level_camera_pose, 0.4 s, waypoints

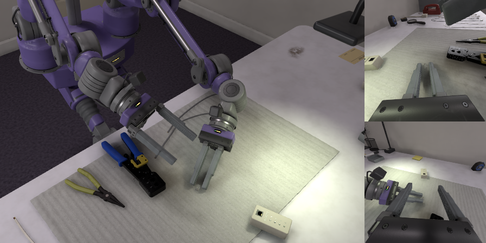R -5 548 513, 77 40 -49, -54 1 -84, 70. L 39 662 505, -38 42 -82, -91 0 42, 19. Camera 679, 0 68 73, 100 0 0
R499637378577540451446501416070 L510666376462542418409500542019

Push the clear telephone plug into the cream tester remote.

L510665376462542418409500542008
